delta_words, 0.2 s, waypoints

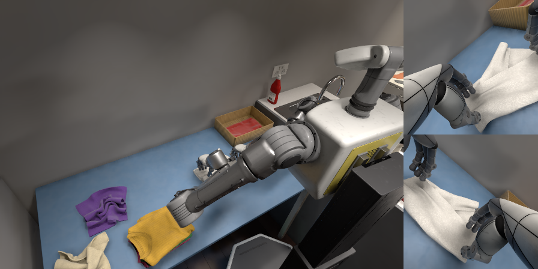R 260 1016 941, 1 100 -1, -58 1 81, 38, tips 14 24 134, 25 78 135, 7 78 136, -11 79 131. L 83 1016 865, 0 100 -1, 46 -1 -89, 39, tips 14 -23 134, 25 -78 136, 7 -78 135, -11 -79 132. Base. Camera 1081, 4 66 75, 100 -5 0

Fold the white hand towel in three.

R left 4 up 23 away 18 tipnear 3 tipright 2 open 2t500498500i500500500m500501500r499501500 L left 11 up 23 away 12 tipnear 3 cw 2 tipright 2 open 1t500500500i500500500m500499501r500499500 B500500500
